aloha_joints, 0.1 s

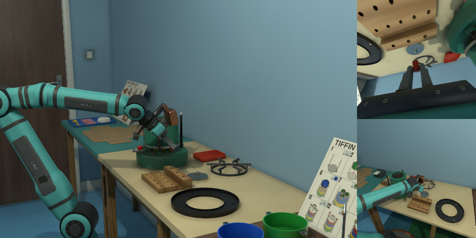R joints 46 -34 132 20 45 -33, 373 -244 157, 59 -26 -76, 39 92 -1, 19. Camera -799 -1504 614, 68 71 -20, 72 -70 -2
[0.805, -0.585, 2.300, 0.358, 0.793, -0.570, 0.17]

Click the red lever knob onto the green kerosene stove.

[0.626, -0.669, 2.317, 0.203, 0.811, -0.314, 0.00]
